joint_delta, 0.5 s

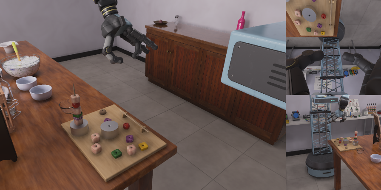R joints -36 69 -48 84 39 79 66, 684 72 305, -50 -10 -86, 8 -99 7, 46, tips 0 -36 158, 30 125 157, 0 34 160, -30 125 157. Torso joints 747. Camera 0 510 594, 70 -53 -48, -59 -81 2

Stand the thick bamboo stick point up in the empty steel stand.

R501500501498499500501501t500500500i500500500m500501500r500500500 T448
